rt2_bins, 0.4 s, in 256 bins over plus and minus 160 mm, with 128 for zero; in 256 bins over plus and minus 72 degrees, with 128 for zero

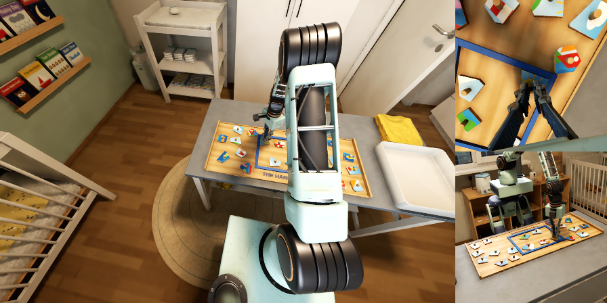R 564 55 37, 0 0 -100, 80 60 0, 10. Base. Camera -11 149 727, 54 11 -83, 20 -98 0

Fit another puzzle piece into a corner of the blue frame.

0 128 128 128 128 128 128 211 128 128 128
